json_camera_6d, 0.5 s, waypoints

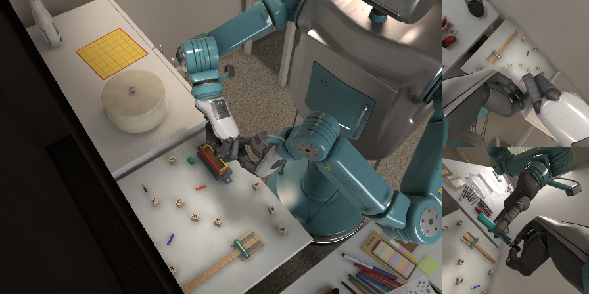R -5 21 844, -16 76 63, 53 61 -60, 5, tips 17 32 107, 18 59 108, 6 45 63. L 45 -4 860, -57 -41 71, -1 -87 -50, 8, tips 17 -36 124, 25 -59 125, 7 -59 125. Base. Camera 1020, -2 -55 -84
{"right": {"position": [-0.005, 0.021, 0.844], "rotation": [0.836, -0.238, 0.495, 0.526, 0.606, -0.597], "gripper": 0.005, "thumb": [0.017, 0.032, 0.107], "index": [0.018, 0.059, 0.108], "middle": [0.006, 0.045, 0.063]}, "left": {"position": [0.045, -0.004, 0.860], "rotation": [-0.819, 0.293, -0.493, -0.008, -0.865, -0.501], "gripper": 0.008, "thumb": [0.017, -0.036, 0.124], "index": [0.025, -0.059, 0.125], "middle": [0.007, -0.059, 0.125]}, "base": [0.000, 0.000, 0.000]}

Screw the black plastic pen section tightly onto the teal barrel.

{"right": {"position": [-0.003, 0.023, 0.838], "rotation": [0.859, -0.260, 0.440, 0.468, 0.053, -0.882], "gripper": 0.008, "thumb": [0.017, 0.030, 0.107], "index": [0.018, 0.062, 0.108], "middle": [0.006, 0.043, 0.071]}, "left": {"position": [0.044, -0.001, 0.863], "rotation": [-0.806, 0.302, -0.509, 0.346, -0.456, -0.819], "gripper": 0.000, "thumb": [0.021, -0.064, 0.111], "index": [0.021, -0.044, 0.119], "middle": [0.006, -0.045, 0.118]}, "base": [0.000, 0.000, 0.000]}
